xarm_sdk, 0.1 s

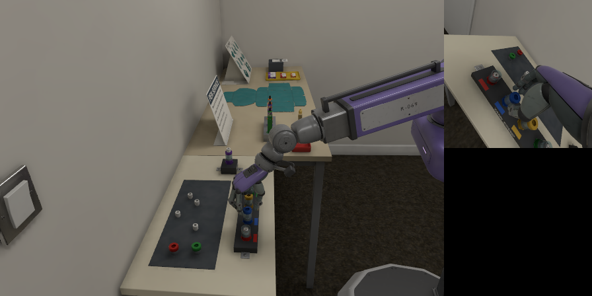R 612 265 65, 0 -2 -100, 86 51 -1, 32, tips 15 24 122, 24 71 123, 6 71 123, -9 32 78, -18 32 70. Base. Camera 423 1030 671, 28 -84 -46, -96 -29 -6
arm.set_servo_cartesian([611.6, 265.3, 65.1, -179.3, 0.7, 120.6])
arm.set_gripper_position(293)
arm.move_thumb(15.0, 24.2, 122.3)
arm.move_index(24.1, 71.2, 123.2)
arm.move_middle(5.8, 71.5, 122.9)
arm.move_ring(-8.6, 31.8, 78.2)
arm.move_little(-18.2, 32.2, 70.2)
base.move(0.0, 0.0, 0.0)

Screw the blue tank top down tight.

arm.set_servo_cartesian([612.5, 265.6, 65.3, -179.7, -0.1, 146.9])
arm.set_gripper_position(292)
arm.move_thumb(14.9, 24.4, 122.3)
arm.move_middle(5.7, 71.3, 122.8)
arm.move_ring(-8.4, 31.1, 77.0)
arm.move_little(-17.8, 32.8, 70.3)
base.move(0.1, -0.1, 0.0)
